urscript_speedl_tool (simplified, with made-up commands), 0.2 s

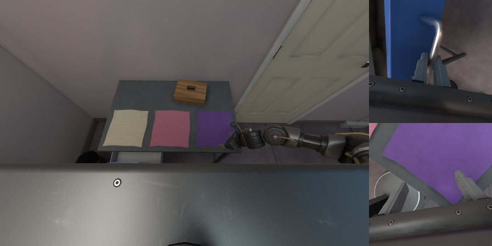R 239 732 261, -30 90 30, 71 0 71, 88. L -316 902 103, 1 70 71, 0 71 -70, 12. Base. Head 0 63. Camera 1620, 0 89 45, 100 0 0

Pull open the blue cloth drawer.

right: speedl(in_tool([0.000, 0.000, 0.000, 0.00, 0.00, 0.00]), a=5)
right: rq_move(51)
left: speedl(in_tool([-0.001, 0.100, -0.097, 0.00, 0.00, 0.00]), a=5)
left: rq_move(255)
set_base([0.000, 0.000, 0.00])
set_head([0.00, 0.00])
